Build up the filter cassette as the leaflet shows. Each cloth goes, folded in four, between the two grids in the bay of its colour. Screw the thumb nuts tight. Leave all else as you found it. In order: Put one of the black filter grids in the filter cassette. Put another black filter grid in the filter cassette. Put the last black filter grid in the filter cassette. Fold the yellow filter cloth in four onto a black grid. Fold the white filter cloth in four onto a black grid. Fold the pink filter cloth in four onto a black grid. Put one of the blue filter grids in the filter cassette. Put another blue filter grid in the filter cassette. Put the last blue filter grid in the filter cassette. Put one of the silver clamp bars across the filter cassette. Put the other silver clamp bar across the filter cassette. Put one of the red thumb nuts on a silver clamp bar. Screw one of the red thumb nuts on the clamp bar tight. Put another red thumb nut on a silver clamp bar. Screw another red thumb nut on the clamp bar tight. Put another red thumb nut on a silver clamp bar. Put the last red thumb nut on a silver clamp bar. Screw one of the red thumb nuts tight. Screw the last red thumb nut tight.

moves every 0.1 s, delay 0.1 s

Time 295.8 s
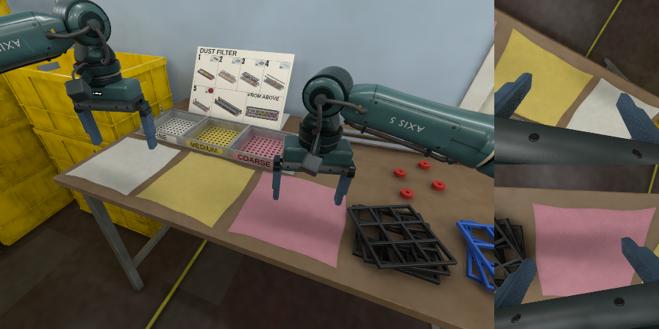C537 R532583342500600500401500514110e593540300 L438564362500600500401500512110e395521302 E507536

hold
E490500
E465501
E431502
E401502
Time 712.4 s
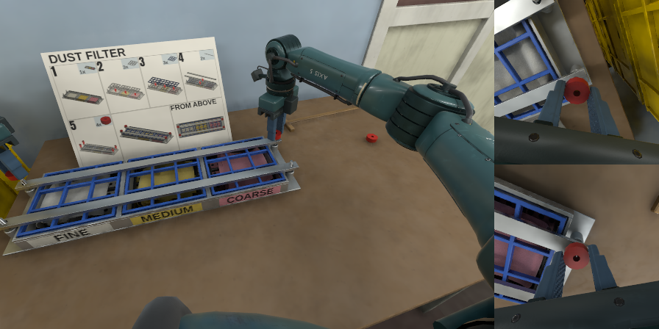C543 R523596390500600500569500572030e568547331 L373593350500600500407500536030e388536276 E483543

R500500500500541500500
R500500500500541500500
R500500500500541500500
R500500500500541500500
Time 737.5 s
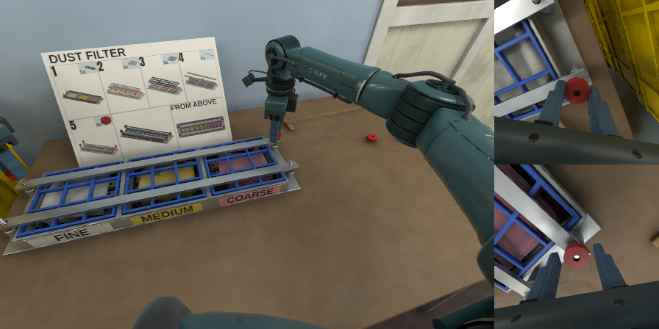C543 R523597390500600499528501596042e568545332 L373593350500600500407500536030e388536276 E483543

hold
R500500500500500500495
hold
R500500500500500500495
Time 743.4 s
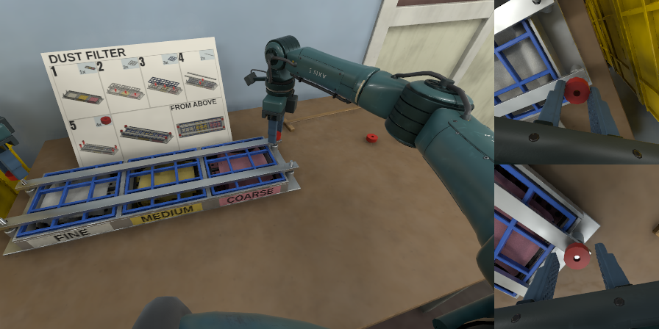C543 R523597390501600498530501595047e568545332 L373593350500600500407500536030e389536276 E483543

R501500500
hold
hold
hold
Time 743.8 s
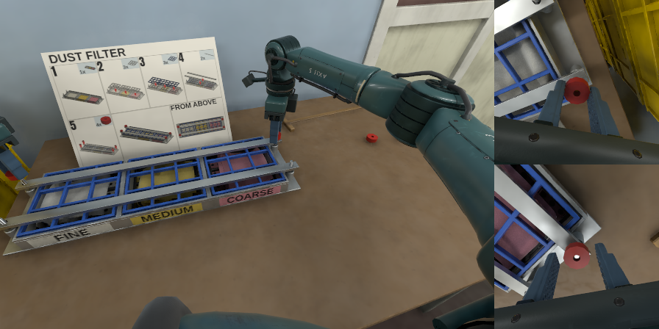C543 R523597390501600498528501596047e568545332 L373593350500600500407500536030e388536276 E483543

R500500500500500500495
hold
R500500500500500500495
R500500500500500500495
hold
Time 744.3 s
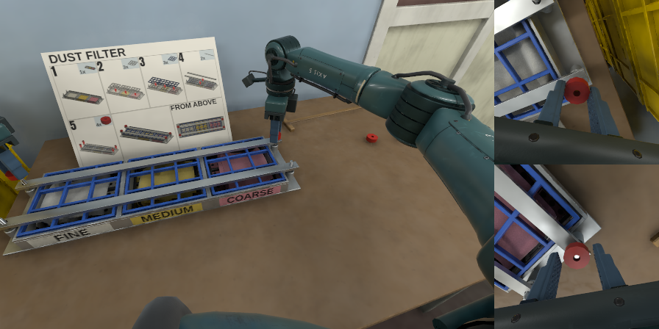C543 R523597390501600498528501596037e568545332 L373593350500600500407500536030e388536276 E483543

R500500500500500500495
hold
R500500500500500500495
hold
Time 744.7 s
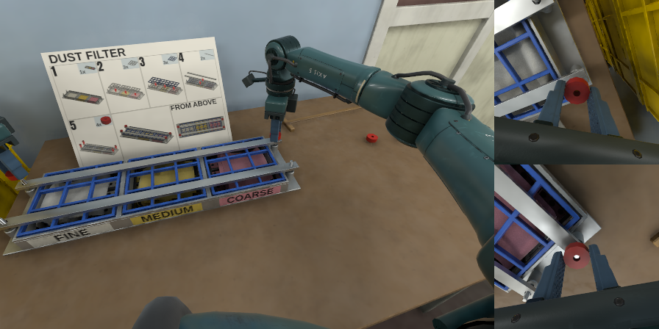C543 R523597390501600498528501596031e568545332 L373593350500600500407500536030e388536276 E483543

hold
hold
R500500500500500500495
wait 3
R500500500500509500500
R500500500500525500500
R500500500500537500500
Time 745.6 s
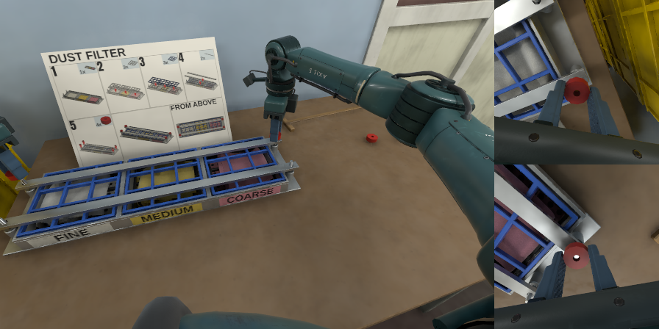C543 R523597390501600498543501590030e568545332 L373593350500600500407500536030e388536276 E483543

R500500500500541500500
R500500500500541500500
R500500500500541500500
R500500500500541500500
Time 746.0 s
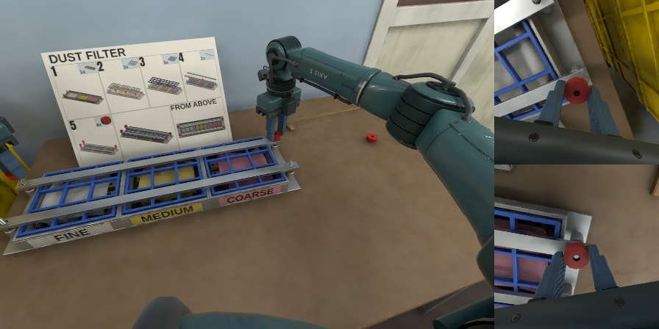C543 R523597390499600498586501551030e568546332 L373593350500600500407500536030e388536276 E483543

R500500500500541500500
R500500500500541500500
R500500500500542500500
R500500500500542500500
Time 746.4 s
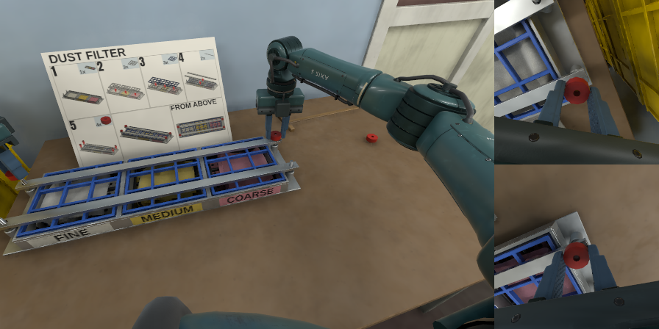C543 R523597390499600499600501493030e569547331 L373593350500600500407500536030e388536276 E483543

R500500500500541500500
R500500500500541500500
R500500500500541500500
R500500500500541500500
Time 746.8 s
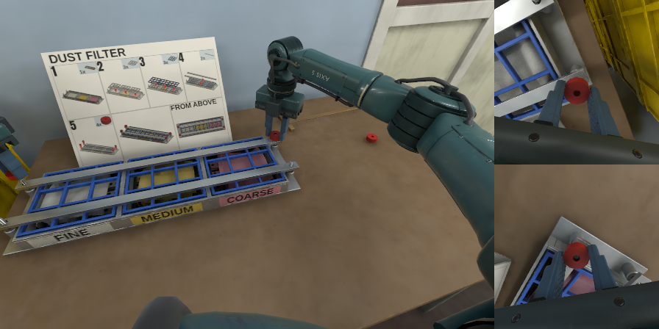C543 R523597390498600500579501438030e569548331 L373593350500600500407500536030e388536276 E483543

R500500500500541500500
R500500500500541500500
R500500500500541500500
R500500500500542500500
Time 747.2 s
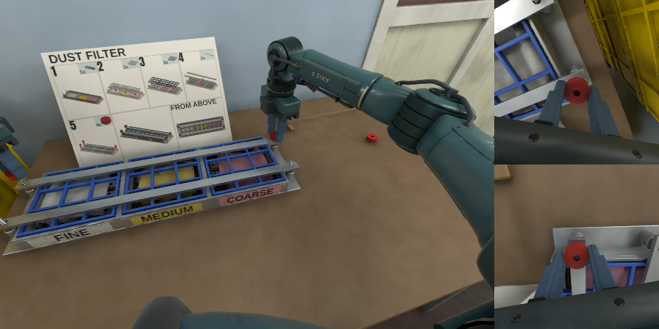C543 R523597390498600501531502405030e569548331 L373593350500600500407500536030e388536276 E483543

R500500500500542500500
R500500500500541500500
R500500500500532500500
R500500500500517500500
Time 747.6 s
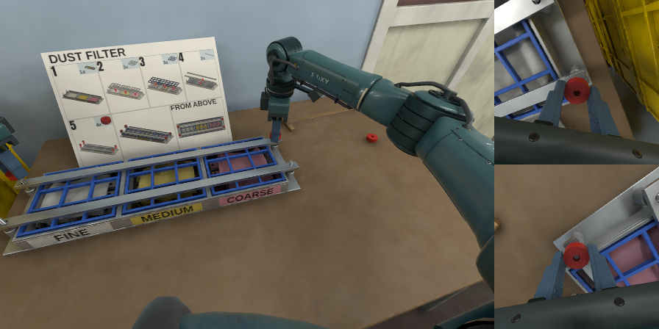C543 R523597391499600502476502403030e569549331 L373593350500600500407500536030e388536276 E483543

hold
hold
R500500500500500500517
hold
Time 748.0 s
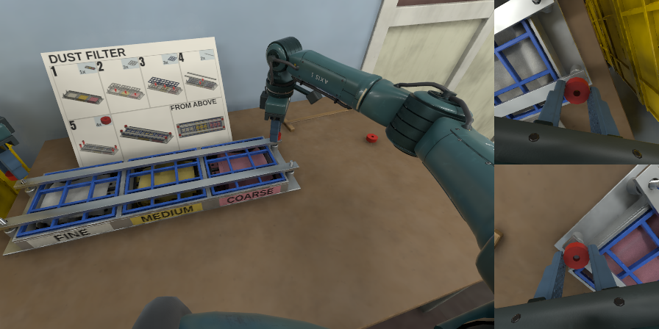C543 R523597391499600502472502404036e569549331 L373593350500600500407500536030e388536276 E483543

hold
hold
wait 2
R500500500499500500500
hold
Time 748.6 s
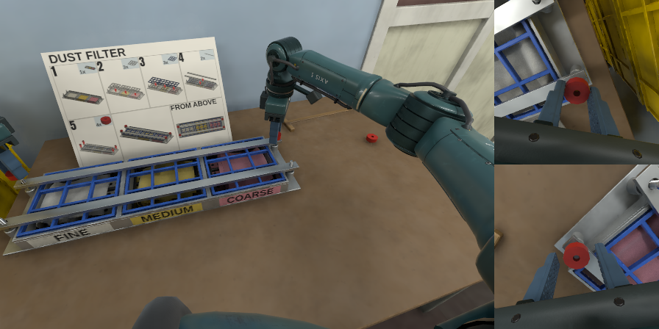C543 R523597391499600502472501404047e569549331 L373593350500600500407500536030e388536276 E483543

R500500499499500499500
R500500499499500499500
hold
hold
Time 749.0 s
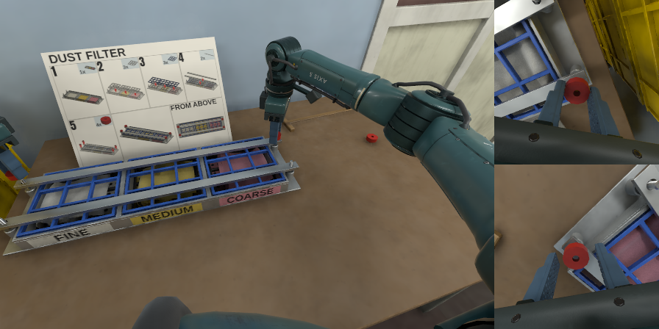C543 R523597390500600500471500404047e568549331 L373593350500600500407500536030e388536276 E483543

R500500500500496500500
R500500500500475500500
R500500501500452500500
R501500501500441500500
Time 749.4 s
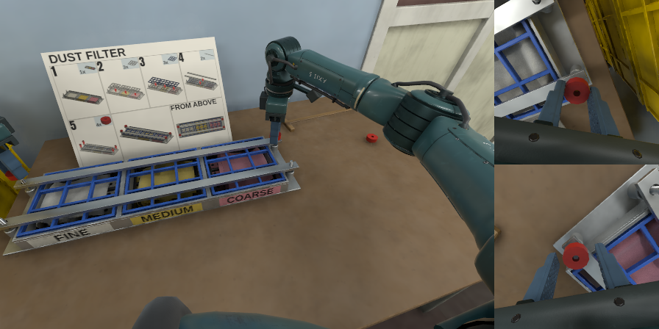C543 R523597390500600500495500400047e568548331 L373593350500600500407500536030e388536276 E483543

R500499500500438500500
R500499500500438500500
R500500500500438500500
R501501501500438500500
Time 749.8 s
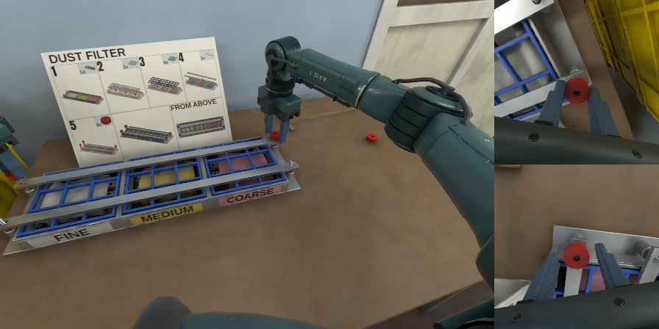C543 R523597391500600500574500433047e568547331 L373593350500600500407500536030e388536276 E483543

R501500500500438500500
R500500500500438501500
R499500500500438501500
R500500500500438500500
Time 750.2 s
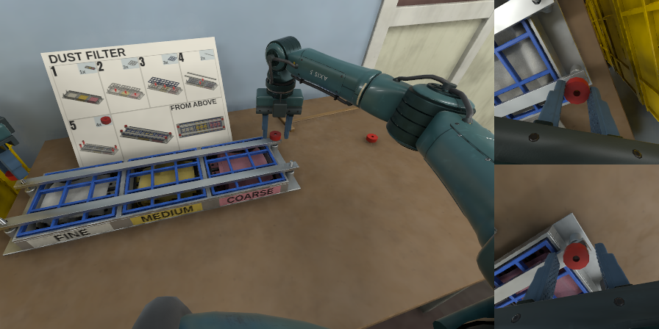C543 R523597391500600500600500505047e569547331 L373593350500600500407500536030e388536276 E483543

R500499500500438500500
R500499500500438500500
R500500500500442500500
R500501500500463500500
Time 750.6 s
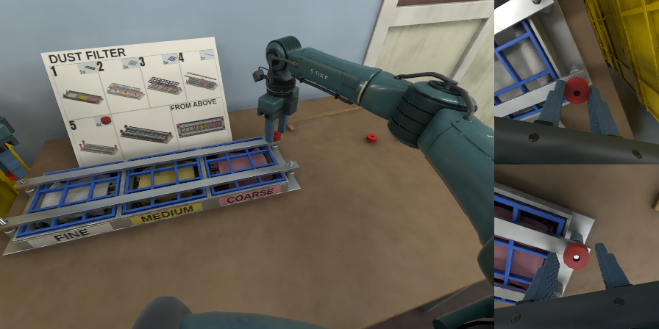C543 R523597391500600500549500587047e569545332 L373593350500600500407500536030e388536276 E483543

R500501500500486500500
R500500500
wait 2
R500500500500500500495
hold
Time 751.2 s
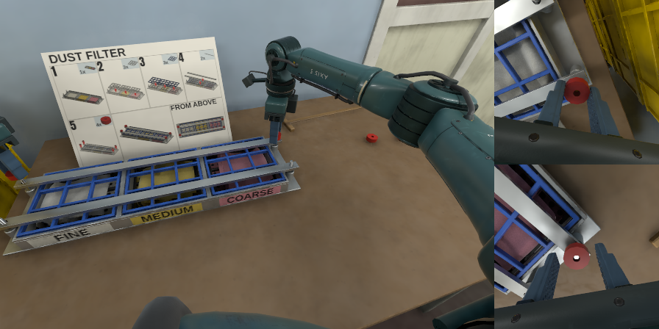C543 R523597391500600500528500596047e569545332 L373593350500600500407500536030e388536276 E483543

R500500500500500500495
R500500500500500500495
hold
R500500500500500500495
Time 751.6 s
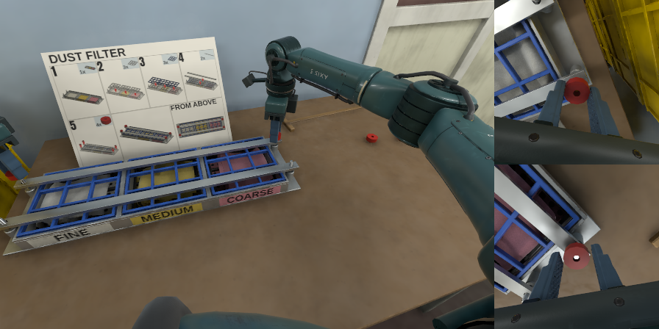C543 R523597391500600500528500596037e569545332 L373593350500600500407500536030e388536276 E483543

hold
R500500500500500500495
hold
hold
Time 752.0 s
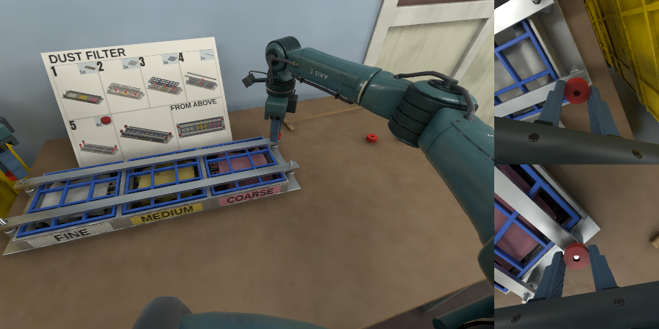C543 R523597391500600500528500596030e569545332 L373593350500600500407500536030e388536276 E483543

hold
R500500500500500500495
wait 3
R500500500500509500500
R500500500500525500500
R500500500500537500500
R500500500500541500500
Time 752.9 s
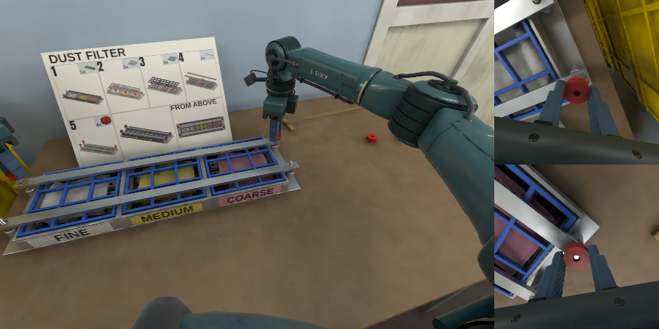C543 R523597391500600500549500587030e569546332 L373593350500600500407500536030e388536276 E483543

R500500500500541500500
R500500500500542500500
R500500500500542500500
R500500500500541500500
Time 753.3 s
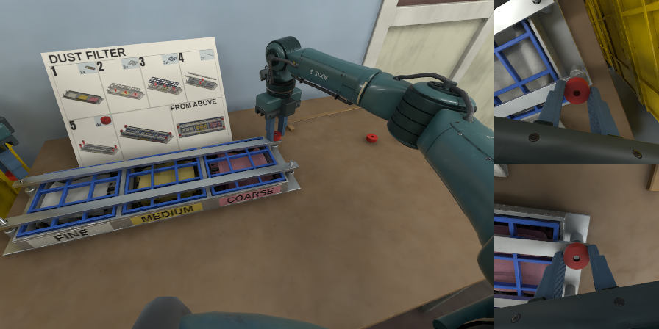C543 R523597391500600500590500544030e569546331 L373593350500600500407500536030e388536276 E483543

R500500500500541500500
R500500500500542500500
R500500500500542500500
R500500500500541500500
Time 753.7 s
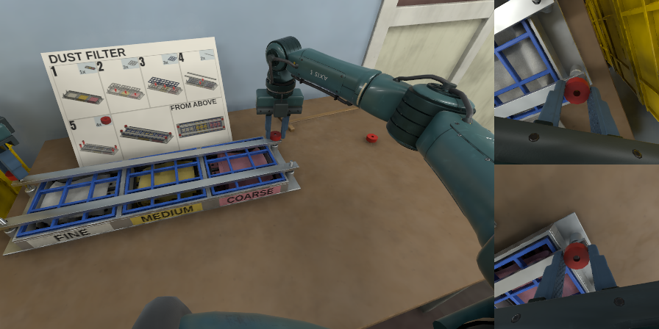C543 R523597391500600500599500486030e569547331 L373593350500600500407500536030e388536276 E483543

R500500500500485500500
hold
R500500500500482500505
hold
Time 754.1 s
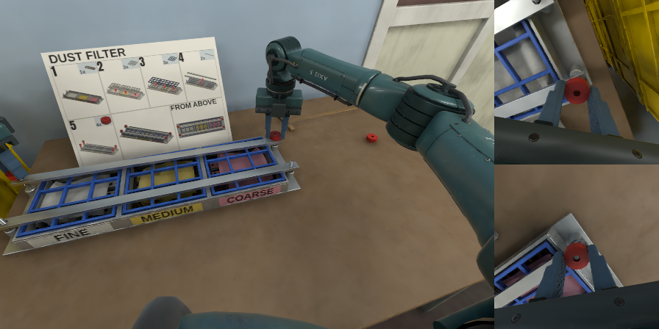C543 R523597391500600500600500491029e568547331 L373593350500600500407500536030e388536276 E483543

R500500500500499500505
R500500500500500500518
hold
hold
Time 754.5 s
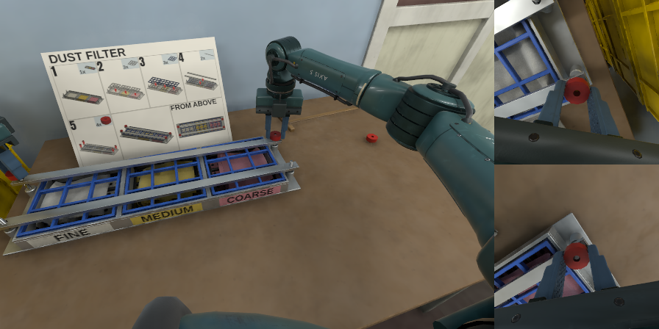C543 R523597391500600500600500492034e568547331 L373593350500600500407500536030e388536276 E483543

hold
hold
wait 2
R500500500500488500500
R500500500500465500500
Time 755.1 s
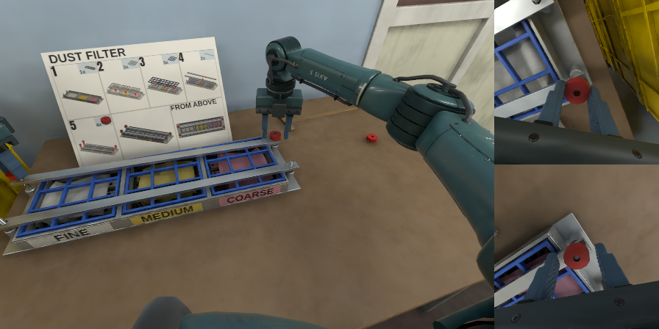C543 R523597391500600500600500493047e568547331 L373593350500600500407500536030e388536276 E483543

R500500500500449500500
R500500500500443500500
R500500500500442500500
R500500500500454500500
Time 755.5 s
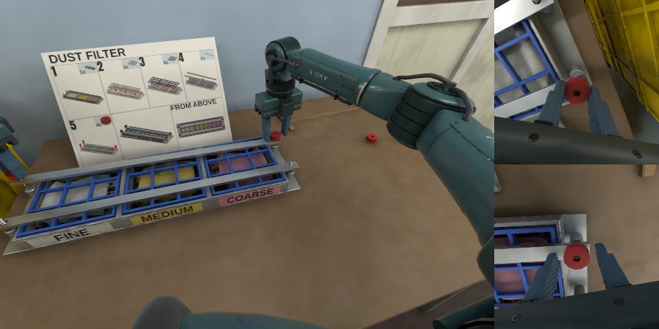C543 R523597390500600500579500561047e568546332 L373593350500600500407500536030e388536276 E483543

R501500500500477500500
hold
R500500500
R499500500
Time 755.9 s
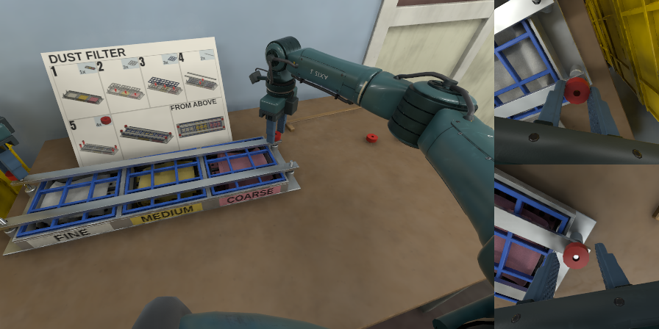C543 R523597391501600500557500582047e569546331 L373593350500600500407500536030e388536276 E483543

hold
hold
hold
R500500500500500500460
R500500500500500500460
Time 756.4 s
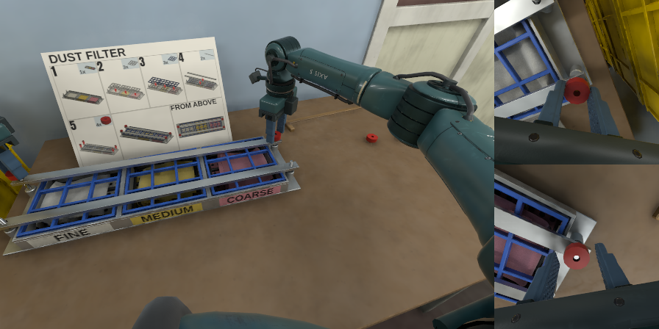C543 R523597391500600500557500582047e568546332 L373593350500600500407500536030e388536276 E483543

R500500500500500500460
R500500500500500500466
hold
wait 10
R500500500500502500500
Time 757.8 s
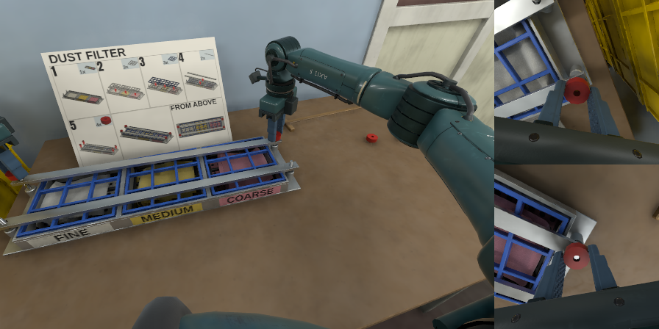C543 R523597391500600500557500582031e568546332 L373593350500600500407500536030e388536276 E483543

R500500500500507500500
R500500500500510500500
R500500500500512500500
R500500500500512500500
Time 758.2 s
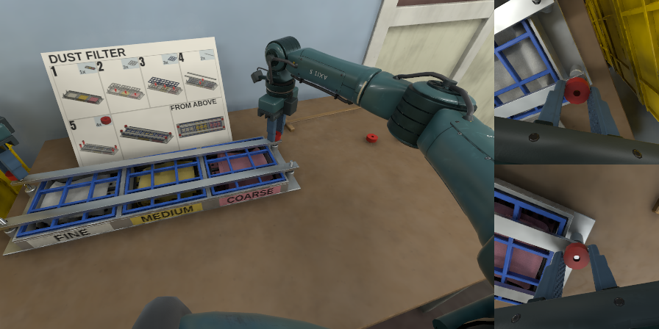C543 R523597391500600500567500575031e568546332 L373593350500600500407500536030e388536276 E483543

R500500500500512500500
R500500500500511500500
R500500500500511500500
R500500500500511500500
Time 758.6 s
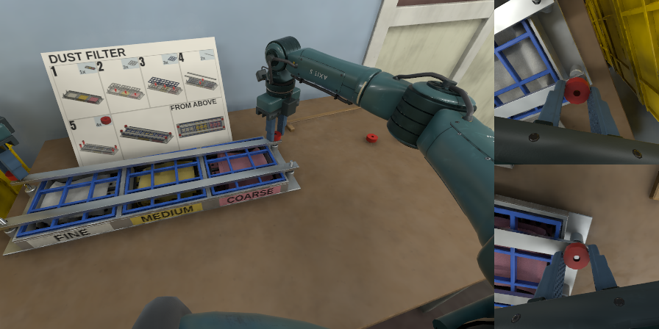C543 R523597391500600500578500563031e568546332 L373593350500600500407500536030e388536276 E483543

R500500500500512500500
R500500500500512500500
R500500500500511500500
R500500500500511500500
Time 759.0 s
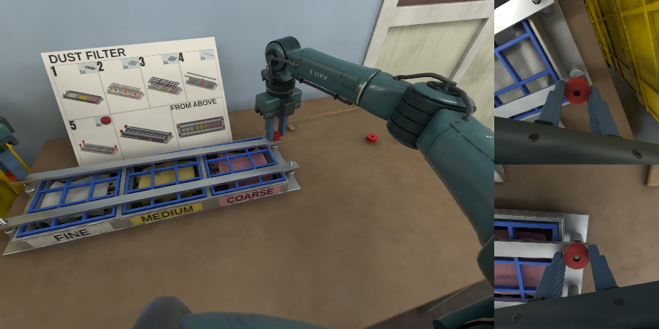C543 R523597391500600500587500549031e568546332 L373593350500600500407500536030e388536276 E483543

R500500500500512500500
R500500500500512500500
R500500500500511500500
R500500500500511500500
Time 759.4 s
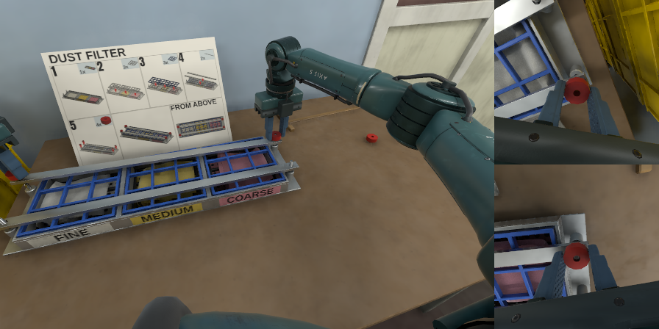C543 R523597391500600500594500535031e568546331 L373593350500600500407500536030e388536276 E483543

R500500500500512500500
R500500500500512500500
R500500500500511500500
R500500500500511500500
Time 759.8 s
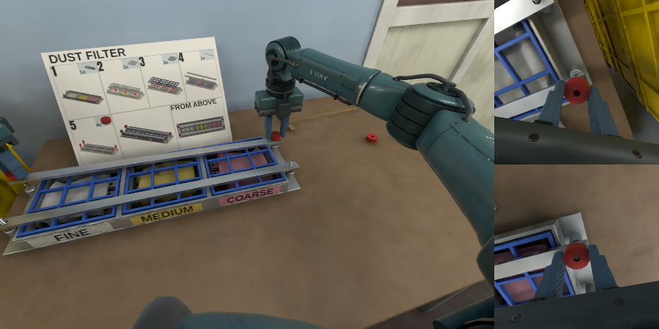C543 R523597391500600500598500521031e568546331 L373593350500600500407500536030e388536276 E483543

R500500500500512500500
R500500500500512500500
R500500500500512500500
R500500500500509500500
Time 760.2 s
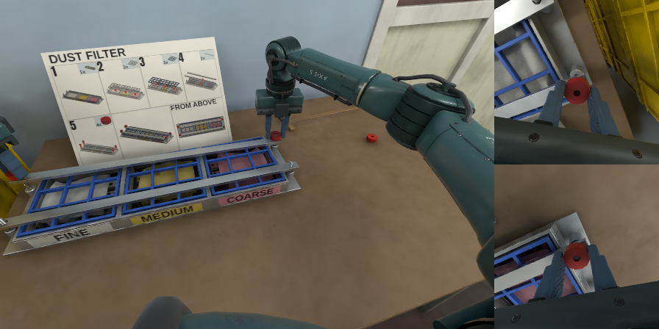C543 R523597391500600500600500502030e568547331 L373593350500600500407500536030e388536276 E483543

hold
hold
R500500500500503500500
R500500500500515500500
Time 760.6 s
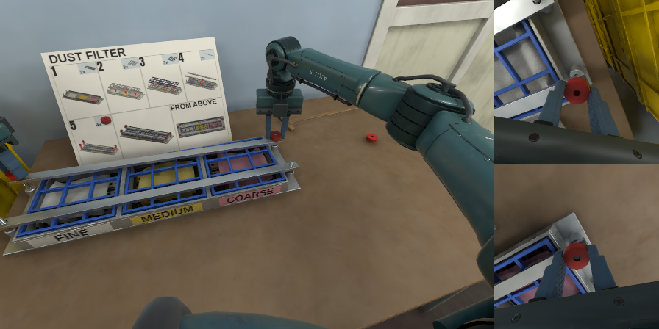C543 R523597391500600500600500497030e568547331 L373593350500600500407500536030e388536276 E483543

R500500500500529500500
R500500500500536500500
R500500500500539500500
R500500500500487500500
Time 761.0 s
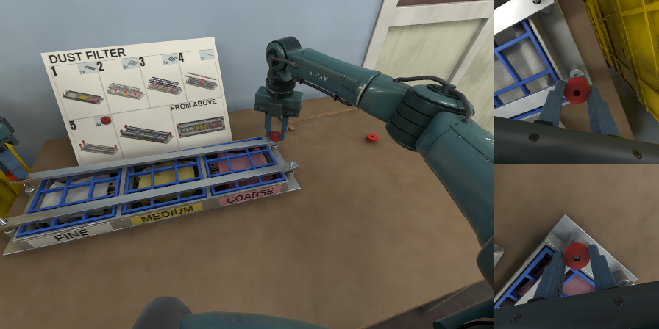C543 R523597391500600500589500454031e568547331 L373593350500600500407500536030e388536276 E483543

hold
hold
hold
hold
R500500500500500500516
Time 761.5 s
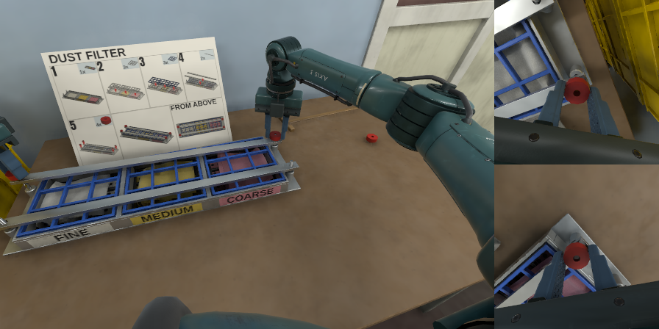C543 R523597390500600500597500478031e568547331 L373593350500600500407500536030e388536276 E483543

hold
hold
hold
hold
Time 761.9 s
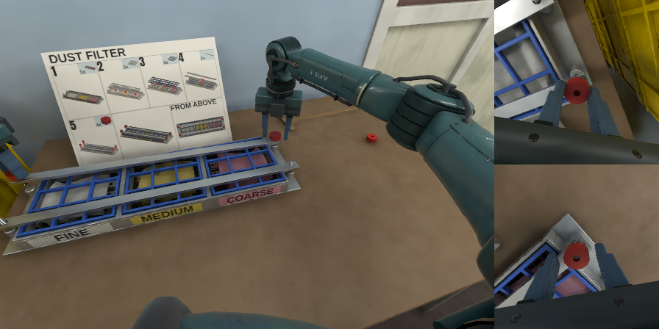C543 R523597390500600500597500478047e568547331 L373593350500600500407500536030e388536276 E483543

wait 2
R500500500500488500500
R500500500500465500500
R500500500500449500500
R500500500500443500500
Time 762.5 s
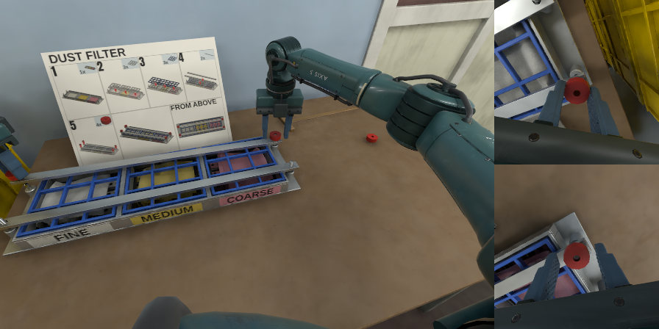C543 R523597390500600500598500520047e568546331 L373593350500600500407500536030e388536276 E483543

R500500500500442500500
R500500500500455500500
R500500500500477500500
hold
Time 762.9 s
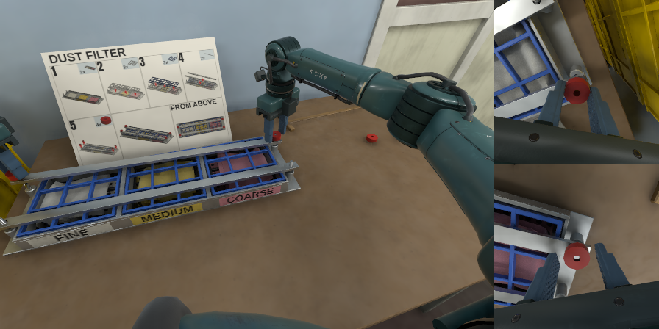C543 R523597390501600500568500573047e568546332 L373593350500600500407500536030e388536276 E483543

hold
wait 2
R500500500500500500495
hold
hold
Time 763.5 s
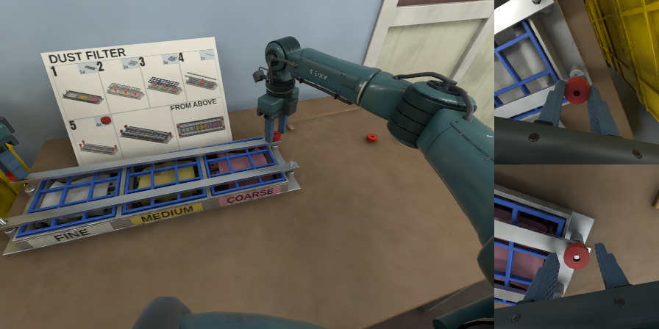C543 R523597390501600500568500573043e568546332 L373593350500600500407500536030e388536276 E483543

R500500500500500500495
hold
R500500500500500500495
hold
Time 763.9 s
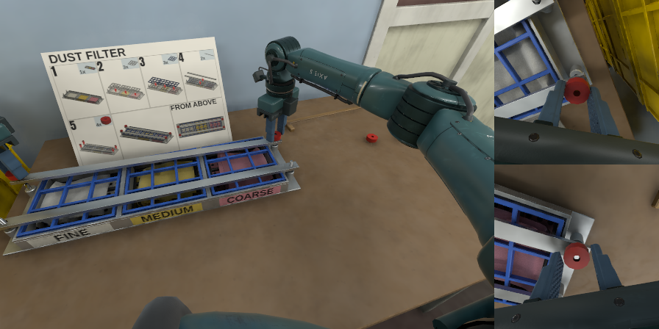C543 R523597390501600500568500573037e568546332 L373593350500600500407500536030e388536276 E483543

R500500500500500500495
hold
R500500500500500500495
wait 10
R500500500500503500500
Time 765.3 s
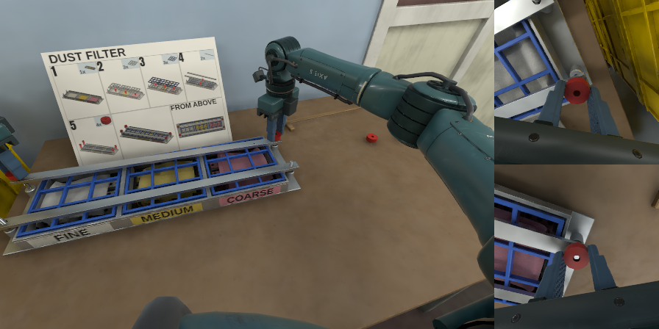C543 R523597390501600500568500573029e568546332 L373593350500600500407500536030e388536276 E483543

R500500500500507500500
R500500500500510500500
R500500500500511500500
R500500500500512500500
